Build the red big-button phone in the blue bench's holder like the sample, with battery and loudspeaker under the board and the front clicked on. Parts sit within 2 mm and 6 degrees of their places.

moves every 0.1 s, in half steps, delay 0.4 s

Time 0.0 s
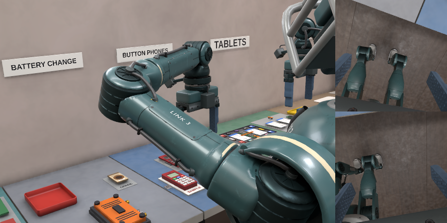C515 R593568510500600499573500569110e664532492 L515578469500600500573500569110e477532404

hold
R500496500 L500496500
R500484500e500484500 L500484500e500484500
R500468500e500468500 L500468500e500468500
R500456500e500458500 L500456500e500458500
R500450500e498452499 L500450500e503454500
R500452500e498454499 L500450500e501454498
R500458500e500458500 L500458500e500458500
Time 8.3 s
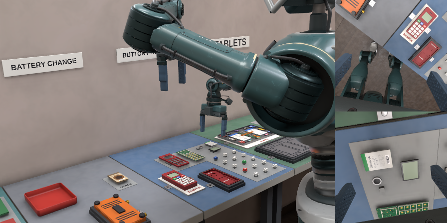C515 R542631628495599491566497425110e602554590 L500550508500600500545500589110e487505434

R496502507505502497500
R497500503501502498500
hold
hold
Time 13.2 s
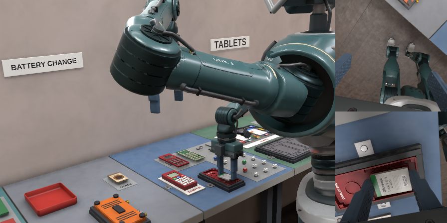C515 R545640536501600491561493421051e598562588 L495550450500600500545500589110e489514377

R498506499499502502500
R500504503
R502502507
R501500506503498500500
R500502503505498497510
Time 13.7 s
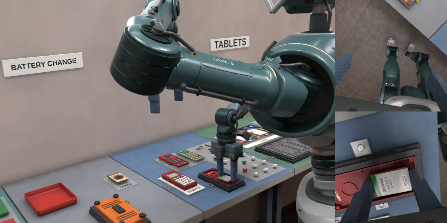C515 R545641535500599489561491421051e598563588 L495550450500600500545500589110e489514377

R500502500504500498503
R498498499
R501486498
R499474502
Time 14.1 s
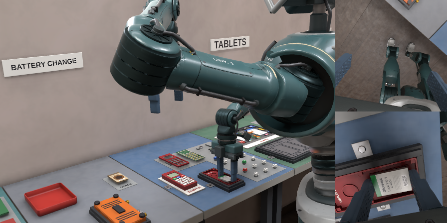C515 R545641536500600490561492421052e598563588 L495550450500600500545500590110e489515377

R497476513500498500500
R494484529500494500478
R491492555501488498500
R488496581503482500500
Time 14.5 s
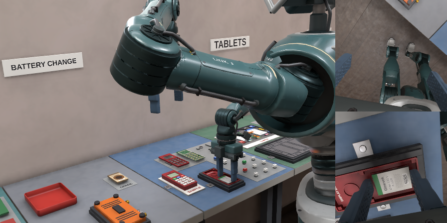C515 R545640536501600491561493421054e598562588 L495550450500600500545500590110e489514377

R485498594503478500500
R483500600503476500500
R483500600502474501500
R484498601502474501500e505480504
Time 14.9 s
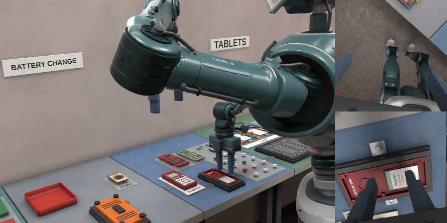C515 R543637545502600492566493425033e602557589 L495550450500600500545500589110e489514377

R484498601503476500500
R481500601504476501500
R483500600503476503500
R483498600502476501500
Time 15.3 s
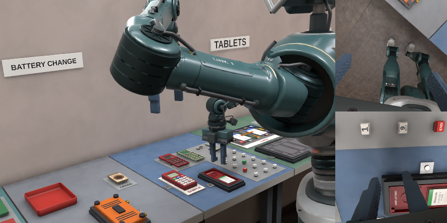C515 R540637564502600494577495436032e605555590 L495550450500600500545500589110e489514377

R483500600502474501500
R481500598503474503500
R481500601503476503500
R483500600503476503500
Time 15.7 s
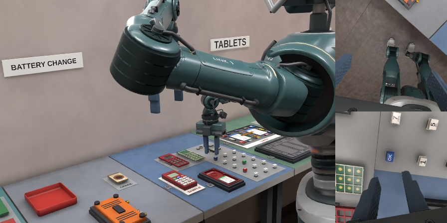C515 R536636589502600496588497453032e603552591 L495550450500600500545500589110e489514377

R485500591502478501500
R485504578502480501500
R489520551503484503500
R495534525503486503500
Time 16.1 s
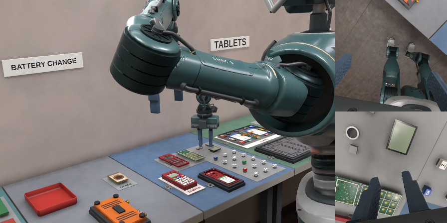C515 R532637612501600498595498470032e596554590 L495550450500600500545500590110e489514377

R497532510
R497522503500496500500
R500512500
R500506500
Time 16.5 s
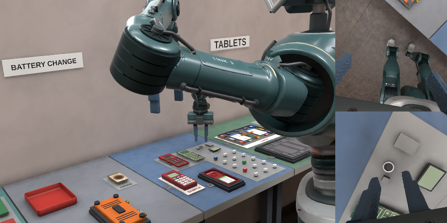C515 R529639626500600499599500484032e587558587 L495550450500600500545500590110e489514377

hold
hold
hold
R501506498
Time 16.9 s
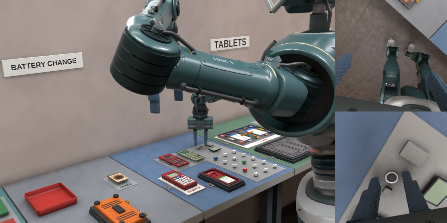C515 R529644627500600499599500487032e585559586 L495550450500600500545500589110e489514377

R503512500
R502512501
hold
hold
R498500499500500500485
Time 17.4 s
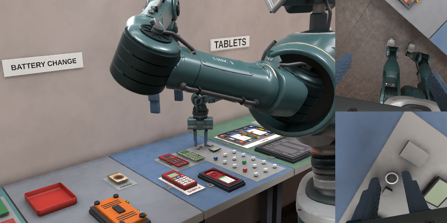C515 R529645627500600500599500487032e584560585 L495550450500600500545500589110e489514377

hold
R500500500
hold
R500496500
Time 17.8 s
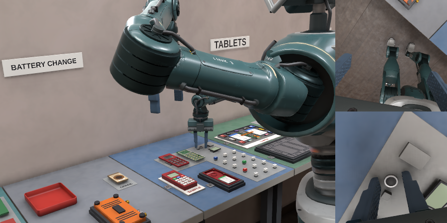C515 R530646627500600500599500487032e584560585 L495550450500600500545500589110e489514377

R500484500
R501470496
R505460475
R505458450497500500500
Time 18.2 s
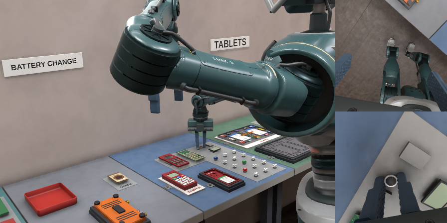C515 R530646627500600499599500487019e584560585 L495550450500600500545500589110e489514377

R507474423494500501500
R506492404494500501500
R507500397494500501500
R508502395494500501500
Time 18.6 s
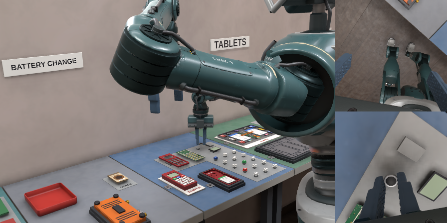C515 R530639623500600499599500487019e592555589 L495550450500600500545500589110e489514377

R508502395493500499500e517490504
R507500394e509494502
R504500394494500501500e506504499
R507502397494500501500e501508498
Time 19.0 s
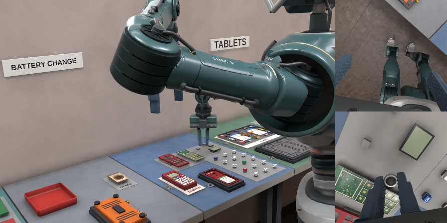C515 R531637602499600495599501487019e600554590 L495550450500600500545500590110e489514377

R507502397494500501500e496506499
R506500399494498501500
R505500406494500501500
R505502416494500501500
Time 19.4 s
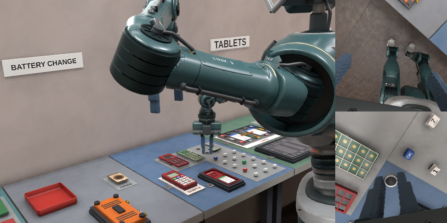C515 R532637579499600491599500487019e602553590 L495550450500600500545500590110e489514377

R505504431
R505508447496500499500
R503512468
R500514487
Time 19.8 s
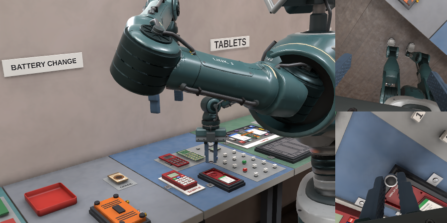C515 R534637557498599487599500487019e599556590 L495550450500600500545500590110e489514377

R498510496
R498504499
hold
hold
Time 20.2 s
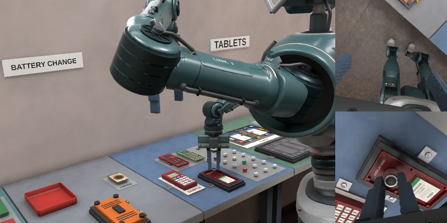C515 R535638547499599485599499487019e597558589 L495550450500600500545500589110e489514377

R499508502499500502500
R499514502497500503500
R502512501
R502506501
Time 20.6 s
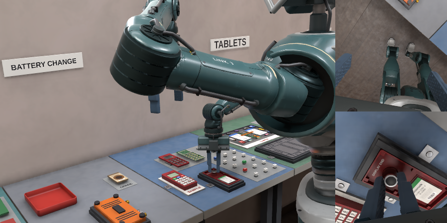C515 R534639547499599485599499487019e597558589 L495550450500600500545500589110e489514377

hold
R500502503
R500502503504500498500
R500502503510500498506
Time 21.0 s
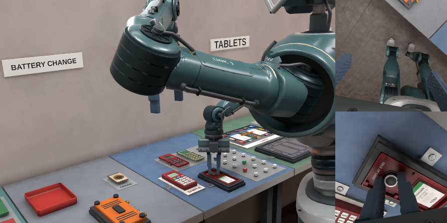C515 R534642547497599484599501487019e597559589 L495550450500600500545500589110e489514377

R500502500508500499500
hold
hold
R500496500
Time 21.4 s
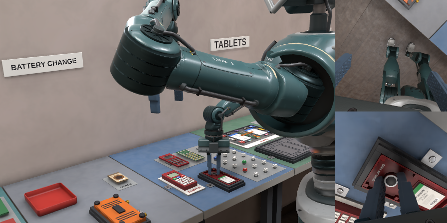C515 R535642548498599487599500487024e596559588 L495550450500600500545500590110e489514377

R498484499
R499474502
R497474510500496500500
R491482526500492500540
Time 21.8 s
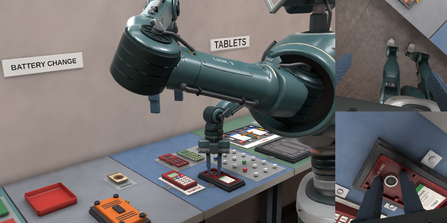C515 R535642548498599489599500487025e596560588 L495550450500600500545500590110e489514377

R484492551503482500540
R476496573504470498540
R471498582506466499500
R471498585504464501500
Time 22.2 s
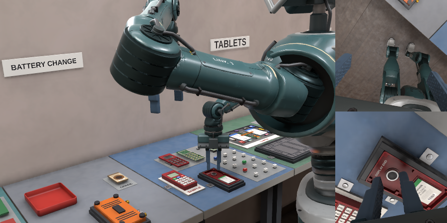C515 R534637550498599489599500490027e597557589 L495550450500600500545500590110e489514377

R470498587504464501500
R470500587504464501500
R470500587506464502500
R470498587506464502500
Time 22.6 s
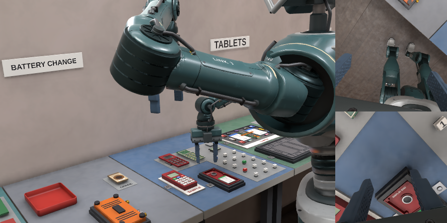C515 R528637568501600492599500514063e595555589 L495550450500600500545500589110e489514377

R471500582503466503500
R473502574503466503500
R479512557503472503500
R487520538503478503500
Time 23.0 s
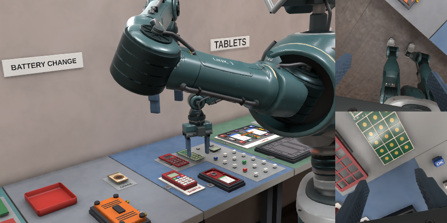C515 R521637587501600496592501540067e591555589 L495550450500600500545500589110e489514377

R493524518503486503500
R498520506502494501500
R500512500
R500504500
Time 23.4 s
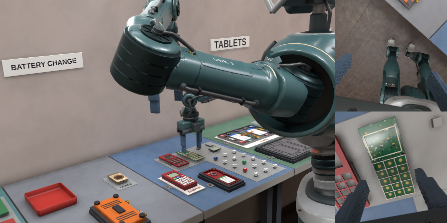C515 R517639600500600498581501558067e585557587 L495550450500600500545500589110e489514377

hold
hold
R500508500503500500500
R497516500
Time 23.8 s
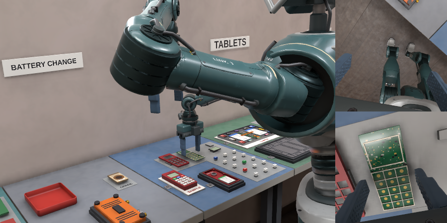C515 R516642601500600498580501561067e584558586 L495550450500600500545500590110e489514377

hold
R500504500e497494500
hold
R500500500500500500482
hold
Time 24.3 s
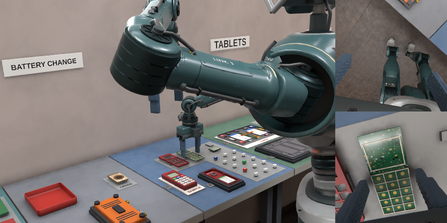C515 R516644601500600500580500561067e583559586 L495550450500600500545500590110e489514377

hold
hold
hold
hold
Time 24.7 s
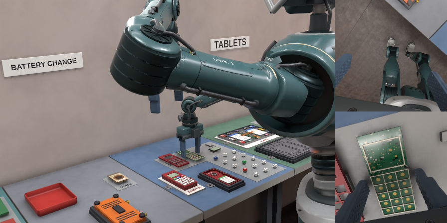C515 R516644601500600500580500561059e583558586 L495550450500600500545500589110e489514377

R500492500500500500495
R500476500
R510466485502500501500
R526466459500500503500
R539476434
R547490417499500502500
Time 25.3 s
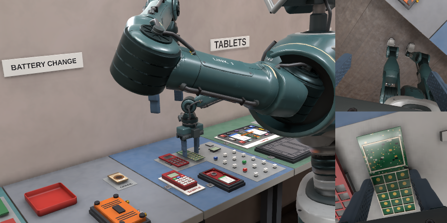C515 R516643601500600500579500561053e583557586 L495550450500600500545500589110e489514377

R551500410499500502500
R552502408
R551502413499500502500
R546502419497500503500
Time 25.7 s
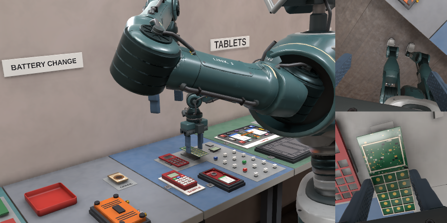C515 R522637590498600500579502561053e594553590 L495550450500600500545500589110e489515377

R540502429
R533502444
R523502459
R514500473
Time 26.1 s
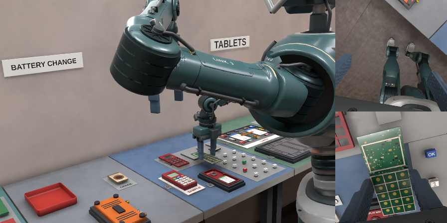C515 R534637571496600499579503561053e603553591 L495550450500600500545500590110e489515377

R509500486
R504500495
hold
hold
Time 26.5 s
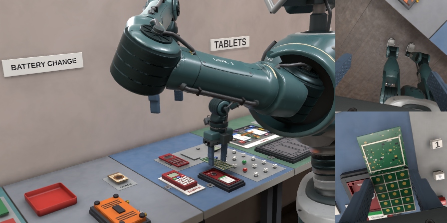C515 R540637559496600498579504561053e605554590 L495550450500600500545500590110e489514377

R499500486
R499500470
R497500451502500501500
R497502435
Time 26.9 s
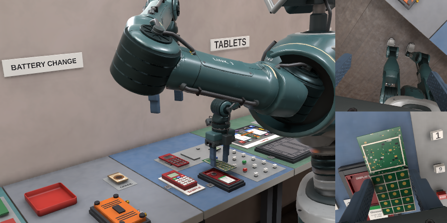C515 R541637558496600498579504561053e605554590 L495550450500600500545500589110e489514377

R497504438e465512495
R498506452499500502500
R497508469
R500510484
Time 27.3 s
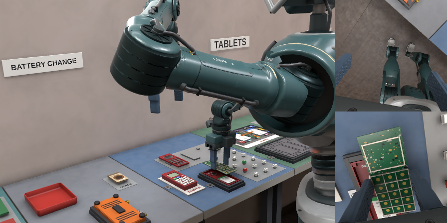C515 R540637548496600499579504561053e600556590 L495550450500600500545500590110e489514377

R499506494
R500504497
R500502500
hold
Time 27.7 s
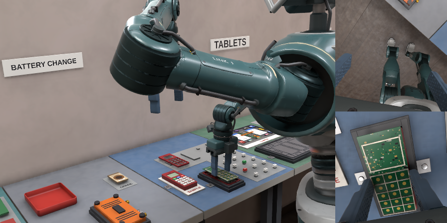C515 R540639540495600498579505561053e595559588 L495550450500600500545500589110e489514377

hold
R500504500
R500508500
R501506498
R503502497
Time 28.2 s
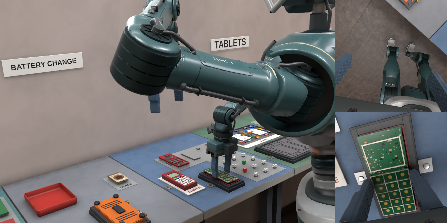C515 R540639540495600498579505561053e595559588 L495550450500600500545500589110e489514377

R503502497498500499500
R501502498497500497500
R500502503
R502502504
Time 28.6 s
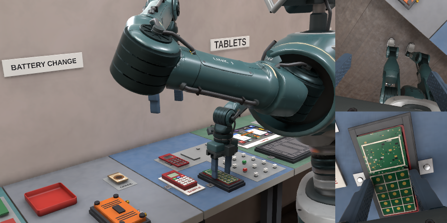C515 R540640540495600498579505561053e595559588 L495550450500600500545500590110e489514377

R502502504501500498500
R502502501503500497510
R502502501503500497506
hold
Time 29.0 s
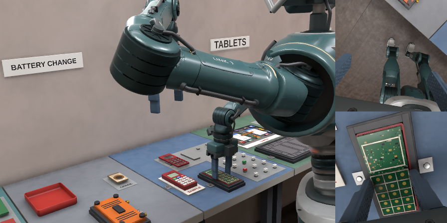C515 R540640540496600496579505561053e595559588 L495550450500600500545500590110e489514377

hold
R500498500
R498486499
R497476503
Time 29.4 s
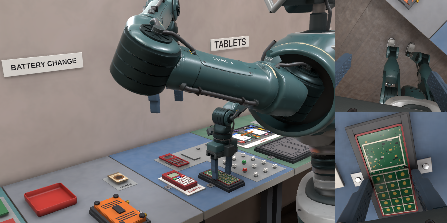C515 R541641540498600498580503561059e594560588 L495550450500600500545500590110e489514377

R500480516
R502490533500498500497
R502496561
R504498586
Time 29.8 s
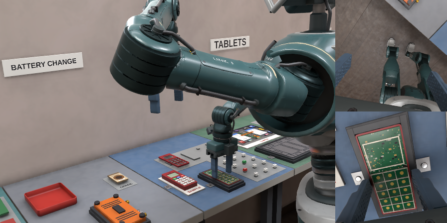C515 R540638541498600498580503560059e595558588 L495550450500600500545500590110e489514377

R505498600
R505500605
R503500606501498498500
R505500605
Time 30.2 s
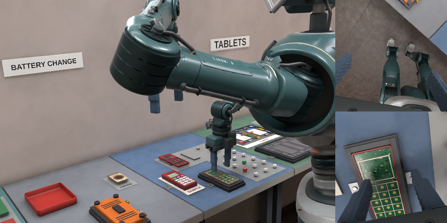C515 R541637553498600498579503561056e602554590 L495550450500600500545500589110e489514377

R503498603
R503498606
R505500605
R505500605
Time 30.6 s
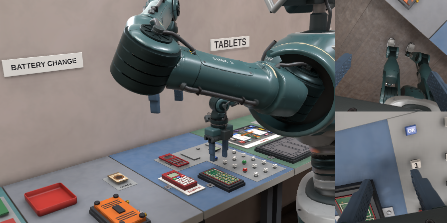C515 R542637576498600498579502562056e610550591 L495550450500600500545500589110e489514377

R504500596500498497500
R503502585e482498500
R502512564
R501522543
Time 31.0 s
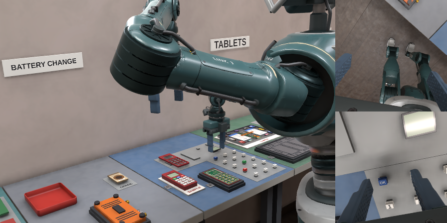C515 R543637600498600499579502562056e611550591 L495550450500600500545500590110e489514377

R499524520
R499520507
R500512500
hold
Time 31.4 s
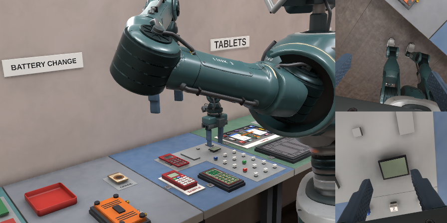C515 R544639615500600499578501562056e606551591 L495550450500600500545500590110e489514377

hold
R500508500
R500514500
hold
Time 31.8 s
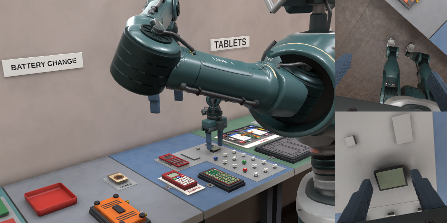C515 R543642615500600499578501563056e605552591 L495550450500600500545500589110e489514377

R500504500
R500502500502500501485
hold
hold
hold
